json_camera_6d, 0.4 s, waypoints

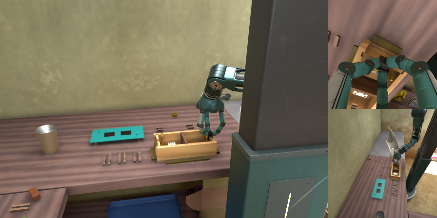R 172 85 958, 2 92 38, 11 38 -92, 15, tips 0 -13 152, 15 9 152, -14 8 152. Base. Camera 534, -3 -92 -39
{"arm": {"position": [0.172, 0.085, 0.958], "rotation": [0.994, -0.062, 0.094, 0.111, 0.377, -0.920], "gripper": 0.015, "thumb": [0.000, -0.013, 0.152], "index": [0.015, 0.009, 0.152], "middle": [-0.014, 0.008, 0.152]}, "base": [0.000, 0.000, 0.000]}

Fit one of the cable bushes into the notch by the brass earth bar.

{"arm": {"position": [0.172, 0.085, 0.959], "rotation": [0.994, -0.062, 0.094, 0.111, 0.377, -0.920], "gripper": 0.022, "thumb": [0.000, -0.018, 0.151], "index": [0.019, 0.011, 0.151], "middle": [-0.017, 0.010, 0.152]}, "base": [0.000, 0.000, 0.000]}
